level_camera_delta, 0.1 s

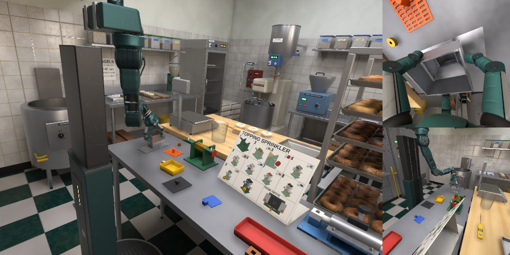R -230 543 1375, 12 99 13, -99 11 7, 98, tips 0 -61 153, 42 24 153, -54 31 153. Base. Camera 634, 2 32 95, 100 -6 0

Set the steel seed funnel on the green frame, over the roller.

R500490501501501500485t500531496i464483488m546473488 B500500500
